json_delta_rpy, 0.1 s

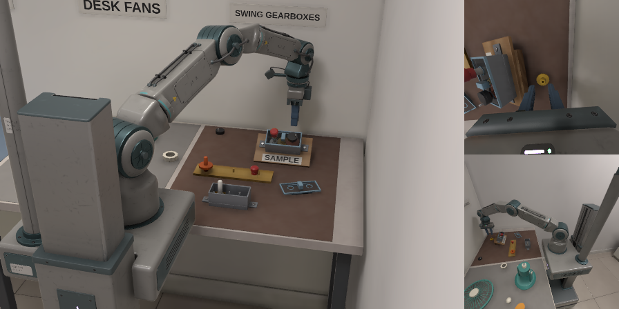R 686 -303 89, 1 0 -100, 100 3 1, 26. Base. Camera -950 -481 856, 85 20 -48, 23 -97 0

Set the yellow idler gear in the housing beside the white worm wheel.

{"arm": {"position": {"x": 1.3, "y": -0.6, "z": -6.9}}}
